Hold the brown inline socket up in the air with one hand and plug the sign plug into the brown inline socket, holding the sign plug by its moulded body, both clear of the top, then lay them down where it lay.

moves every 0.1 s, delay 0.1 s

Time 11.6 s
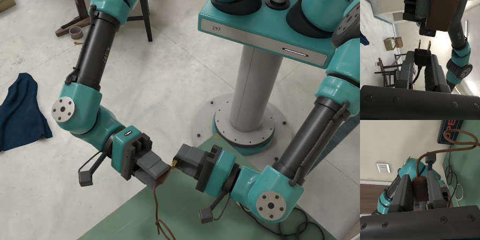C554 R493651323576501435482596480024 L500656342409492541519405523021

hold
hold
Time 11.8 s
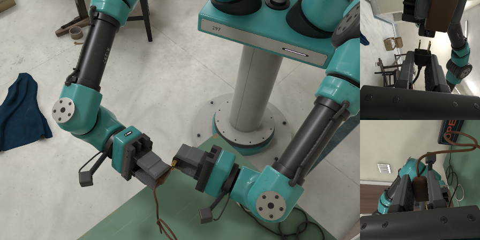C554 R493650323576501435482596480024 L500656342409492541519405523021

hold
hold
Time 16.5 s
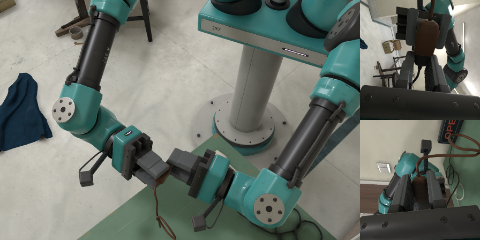C554 R493650323576501436482596480024 L496652336409490540521405523021

hold
hold
L500500500
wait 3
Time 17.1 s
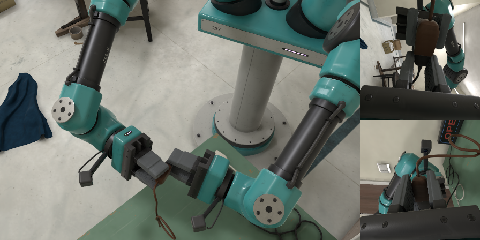C554 R493650323576501435482596480024 L496652336409490540521405523021

hold
L500500500500500500522
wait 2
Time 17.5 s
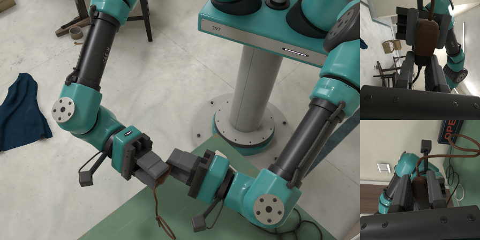C554 R493650323576501435482596480024 L496652336409490540521405523027

hold
hold
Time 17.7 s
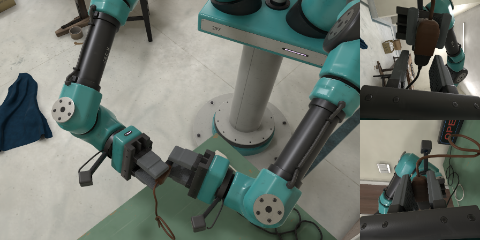C554 R493650323576501435482596480024 L496652336409490540521405523043

hold
L503500500
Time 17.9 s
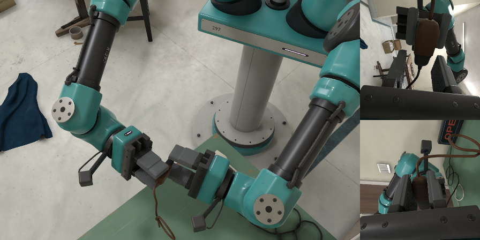C554 R493650323576501435482596480024 L496652336409490540521405523043

L509501499500501500500
L518501496
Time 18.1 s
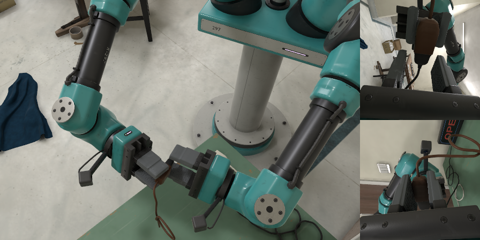C554 R493650323576501435482596480024 L497652336409490540521405523043

L527501492498502500500
R500501500500499501500 L533496494495503499500
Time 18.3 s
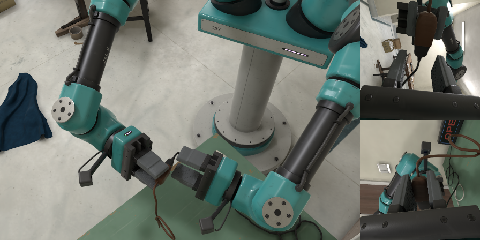C554 R493650323576501435482596480024 L503652335410490542521405524043

R501504500500497504500 L534490502492506497500
R503507501499495509500 L533483509489508496500
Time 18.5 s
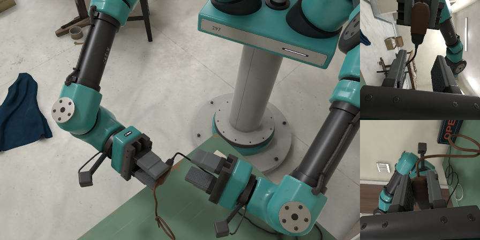C554 R493651323577503437479596480024 L510650335411494545520406528043

R504510501498492513500 L532482511487509496500
R505512501497491514500 L531481512487510496500
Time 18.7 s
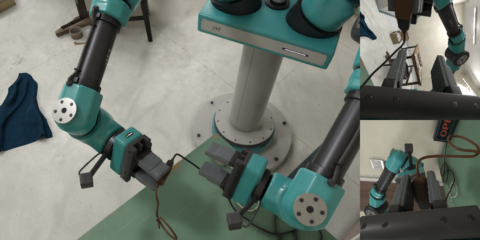C554 R494653324580510441472593476024 L518646337414502551520409536043

R504513501498491515500 L529481512487510496500
R504513501498490516500 L527482511488509496500
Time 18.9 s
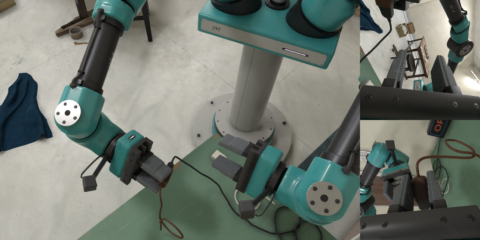C554 R494656324583517447464589472024 L524642340418509556520412543043

R504512501498490515500 L521487508491507497500
R504513501498490515500 L513493505494504498500
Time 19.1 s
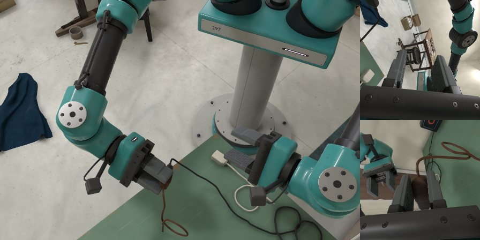C554 R495659324584526453456584468024 L529639342421515560520415548043

R503512501497491515500 L505497503
R503513501497491515500
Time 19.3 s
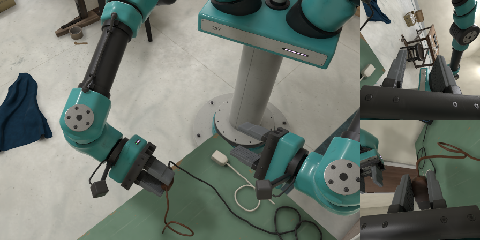C554 R496661324584535458449578463024 L530638342422517560520416550043

R504513501498491516500
R503513501498490516500
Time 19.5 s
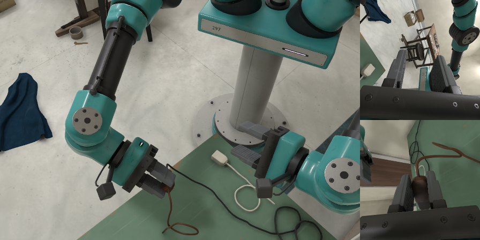C554 R497664325582544463443571457024 L530638342422517560520416550043

R503513501498490516500
R503513501498491515500
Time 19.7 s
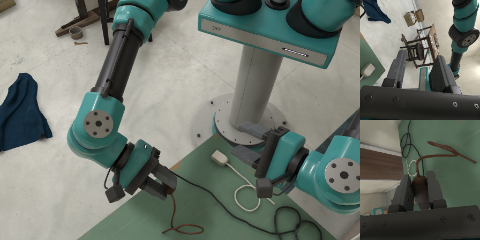C554 R497667325579553469439563452024 L530638342422517560520416550043

R503512501497491515500
R502512501497490515500
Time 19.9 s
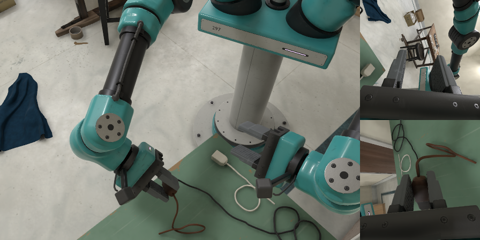C554 R498670325575561473436555446024 L530638342422517560520416550043

R502512500498490515500
R502512500498491516500
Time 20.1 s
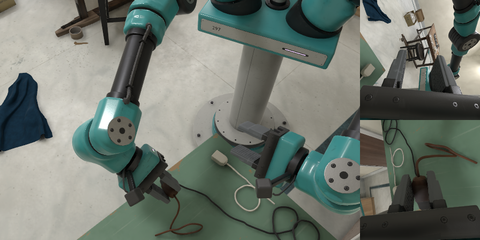C554 R498672325569568477435546440024 L530638342422517560520416550043

R502512501498491516500
R503512500498490516500
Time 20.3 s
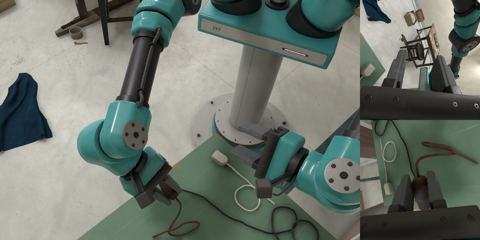C554 R499675325562576480434537435024 L530638342422517560520416550043

R502513500498490515500
R501512500497490515500
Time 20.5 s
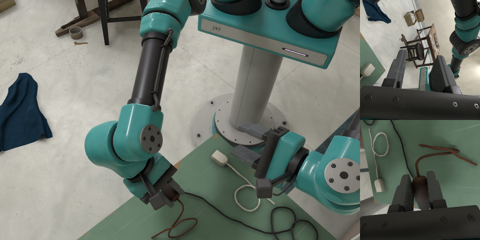C554 R499678325555582484436529429024 L530638342422517560520416550043

R501512500497491515500
R501514500498491516500
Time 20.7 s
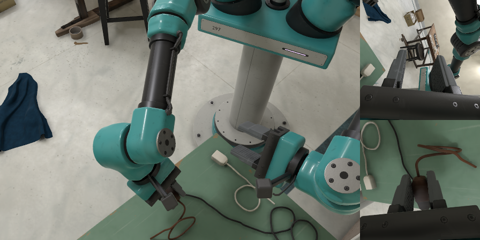C554 R499681326546587485438520424024 L530638342422517560520416550043

R501518500498491516500
R500520500498491514500
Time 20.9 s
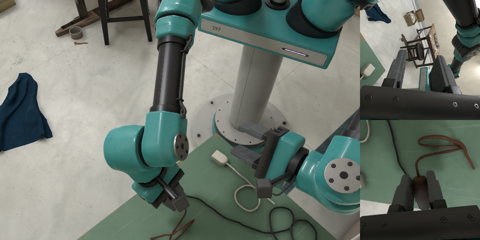C554 R500684325537592487442512419024 L530638342422517560520416550043

R498522500498492512500
R499519500498495509500
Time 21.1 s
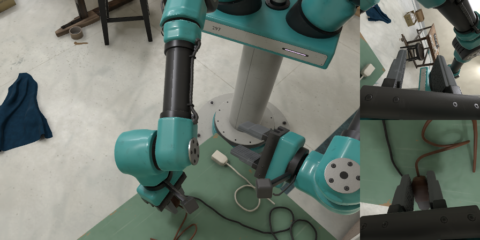C554 R499689326529595488446505416024 L530638342422517560520416550043

R499515500499497506500
R499509500499498504500
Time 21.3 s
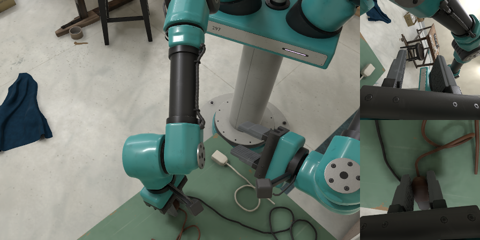C554 R499692326525596487448502414024 L530638342422517560520416550043

R500505500
R500502500500499501500
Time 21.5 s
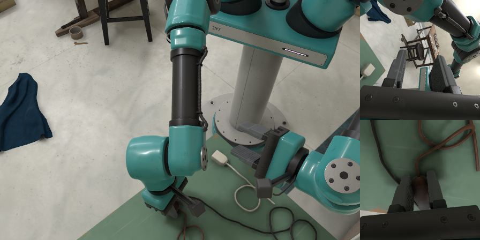C554 R499693326523596487449501414024 L530638342422517560520416550043

hold
R500501500
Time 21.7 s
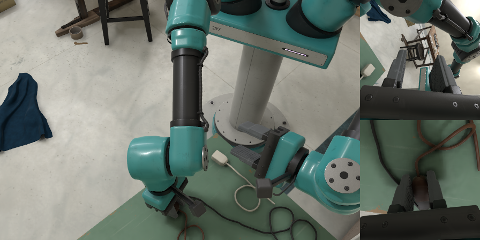C554 R499694326523597487450500413024 L530638342422517560520416550043

hold
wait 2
R500500500500500500521
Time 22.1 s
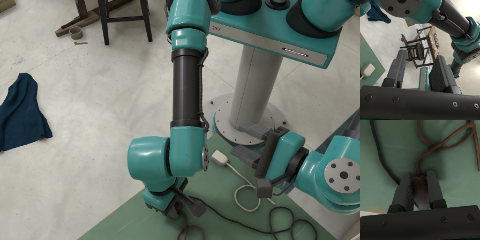C554 R499694326523597487450501414024 L530638342422517560520416550043

hold
hold
